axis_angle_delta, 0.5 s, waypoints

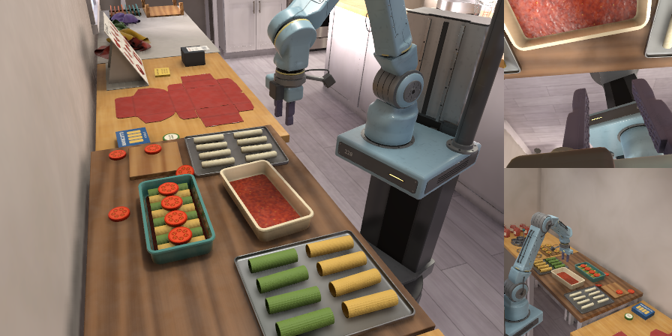R 524 23 220, -1 0 -100, -20 -98 1, 40. Camera 1093 632 616, -51 -67 -54, -79 61 0

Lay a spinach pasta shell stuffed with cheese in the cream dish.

position: 9.7 14.3 -7.8; rotation: 0.04 -0.08 -1.00 5.6
